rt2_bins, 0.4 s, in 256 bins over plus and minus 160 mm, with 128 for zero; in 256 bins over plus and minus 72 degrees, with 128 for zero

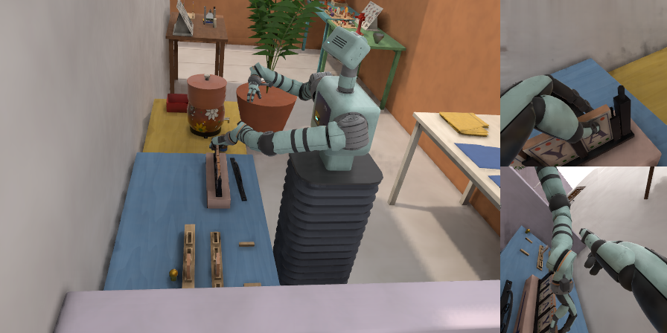R 314 -316 322, 18 50 -85, 28 80 53, 0, tips 54 80 67, 19 67 88, 4 71 93. L 469 -238 127, 3 -51 -86, -100 1 -4, 7, tips 13 -28 105, 18 -48 106, 4 -48 106. Base. Camera 595 1384 1113, -15 -82 -55, -99 12 9

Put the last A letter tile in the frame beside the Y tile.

0 128 128 128 128 128 128 255 128 128 128 128 128 128 128 128 128 128 128 129 128 128 128 208 128 134 129 128 122 129 128 123 129 128 128 128
